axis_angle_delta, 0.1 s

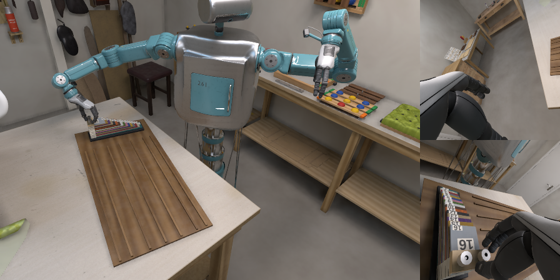R 240 -585 129, 0 1 -100, 4 100 1, 25, tips 15 26 124, 24 67 125, 6 67 125. L 315 411 510, 0 0 -100, -100 0 0, 96, tips 15 12 123, 21 -106 124, 4 -106 125. Base. Camera 1312 241 937, -79 -15 -59, -23 97 5

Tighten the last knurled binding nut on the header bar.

right position: 0.0 0.0 0.0; rotation: -0.63 0.32 -0.70 0.2; gripper: 2.5; thumb: 0.0 0.0 -0.1; index: 0.0 0.0 0.0; middle: 0.0 0.0 0.0
left position: -0.1 0.0 0.0
base: 0.0 0.0 0.0
